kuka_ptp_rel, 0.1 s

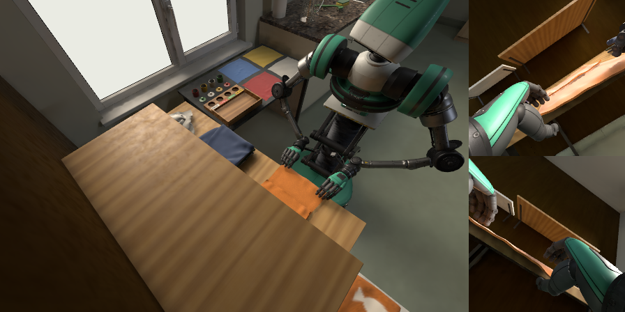R joints 22 40 -78 97 -97 -73 127, 442 -85 0, 93 14 -34, 34 5 94, 44, tips 15 17 124, 21 76 125, 4 76 125, -12 76 122, -27 79 109. L joints 12 48 -58 114 -67 -50 108, 463 112 0, 72 -15 -68, -68 6 -73, 52, tips 15 -13 124, 21 -80 125, 4 -80 125, -13 -81 121, -28 -82 109. Torso joints 224. Base. Camera 1033 156 949, -39 -43 -81, -68 73 -6

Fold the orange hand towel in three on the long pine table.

R: PTP_REL {A1 0.26, A2 -0.49, A3 -0.05, A4 -1.11, A5 -0.46, A6 -0.14, A7 0.45}
R: GRIP(43.4)
L: PTP_REL {A1 0.12, A2 -0.19, A3 0.00, A4 -0.56, A5 -0.23, A6 0.23, A7 0.38}
L: GRIP(52.2)
